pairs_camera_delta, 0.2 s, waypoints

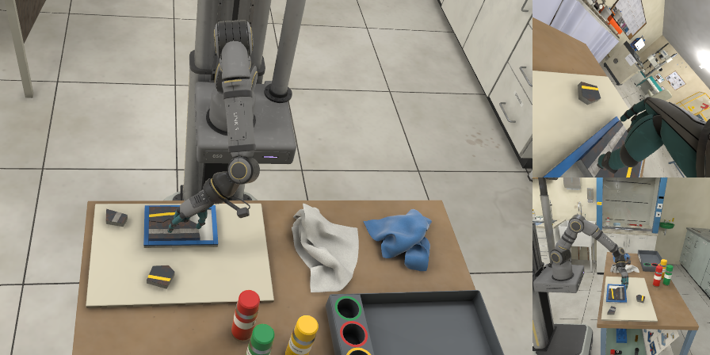R -200 123 1501, -31 64 70, -88 9 -47, 42, tips 12 2 104, 12 77 105, 5 36 62. Base. Camera 1302, 13 -65 -75

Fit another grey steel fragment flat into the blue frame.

position x=-12 y=+22 z=-40 rotation rx=+10.6 ry=-15.1 rz=-18.4 grip=+1 thumb thumb_x=+0 thumb_y=+0 thumb_z=+0 index index_x=+0 index_y=+0 index_z=-1 middle middle_x=+0 middle_y=+0 middle_z=+0 | base forward=+0 left=+0 turn_left=+0.0
